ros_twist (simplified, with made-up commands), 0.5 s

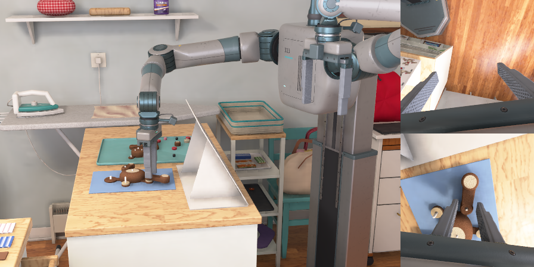R 629 -174 43, 0 0 -100, 69 72 0, 40. L 407 456 398, 0 0 -100, 0 100 0, 128. Base. Camera 1360 1517 736, -46 -84 -29, -87 48 -1

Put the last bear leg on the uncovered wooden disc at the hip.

right_twist: {linear: {x: -0.059, y: -0.116, z: 0.068}, angular: {x: -0.01, y: 0.00, z: -0.35}}
right_gripper: {position: 0.040}
left_twist: {linear: {x: 0.000, y: 0.000, z: 0.000}, angular: {x: 0.00, y: 0.00, z: 0.00}}
left_gripper: {position: 0.128}
cmd_vel: {linear: {x: 0.000, y: 0.000}, angular: {z: 0.000}}
